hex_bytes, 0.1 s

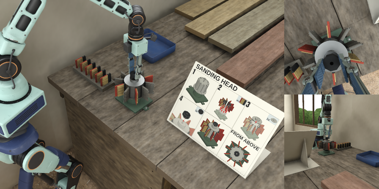R -7 929 1156, -1 100 -1, 59 0 -81, 36. Base. Camera 1105, 2 68 74, 100 -3 0

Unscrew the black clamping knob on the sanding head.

8047FB7FE7F880655DCFA800800800
